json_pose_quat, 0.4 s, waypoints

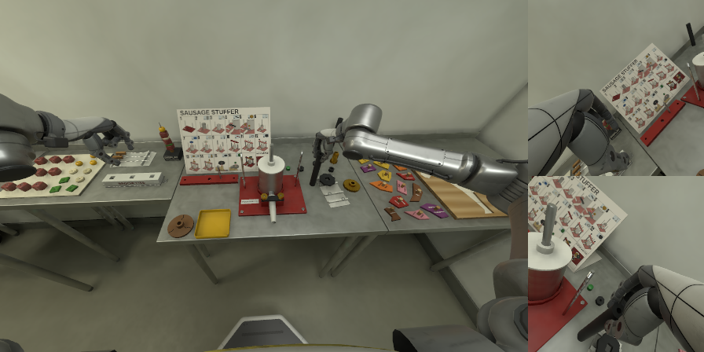R 661 -252 186, 0 0 -100, 97 26 0, 16, tips 16 34 134, 26 66 135, 6 66 135, -11 45 61. L 558 377 313, 17 -5 -98, -95 25 -18, 26, tips 14 -22 134, 17 -80 135, 6 -47 80, -11 -43 71. Base. Head -3 46. Camera 136 -4 638, 69 -4 -72, -5 -100 0
{"right": {"position": [0.661, -0.252, 0.186], "rotation": [0.000, -0.610, -0.793, -0.001], "gripper": 0.016, "thumb": [0.016, 0.034, 0.134], "index": [0.026, 0.066, 0.135], "middle": [0.006, 0.066, 0.135], "ring": [-0.011, 0.045, 0.061]}, "left": {"position": [0.558, 0.377, 0.313], "rotation": [0.054, -0.606, 0.790, -0.071], "gripper": 0.026, "thumb": [0.014, -0.022, 0.134], "index": [0.017, -0.080, 0.135], "middle": [0.006, -0.047, 0.080], "ring": [-0.011, -0.043, 0.071]}, "base": [0.000, 0.000, 0.000], "head": [-0.054, 0.803]}

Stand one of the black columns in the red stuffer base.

{"right": {"position": [0.661, -0.235, 0.287], "rotation": [0.000, -0.609, -0.793, -0.003], "gripper": 0.001, "thumb": [0.018, 0.054, 0.127], "index": [0.024, 0.055, 0.132], "middle": [0.006, 0.057, 0.132], "ring": [-0.011, 0.046, 0.061]}, "left": {"thumb": [0.014, -0.021, 0.134], "index": [0.016, -0.079, 0.135], "ring": [-0.011, -0.044, 0.071]}, "head": [-0.059, 0.803]}
